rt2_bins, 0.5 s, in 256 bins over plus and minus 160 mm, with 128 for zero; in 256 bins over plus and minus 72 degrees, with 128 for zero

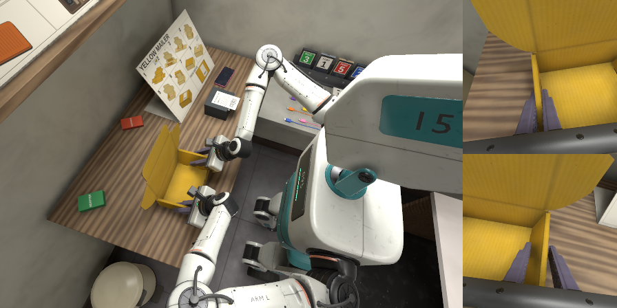R 502 -98 41, 65 -2 -76, 4 -100 6, 37. L 493 108 30, 65 3 -76, 3 -100 -1, 9. Base. Camera 318 277 874, 5 -47 -88, -96 -28 9

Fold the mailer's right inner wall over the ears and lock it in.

0 128 128 128 128 128 128 255 128 128 128 128 128 128 240 128 128 128
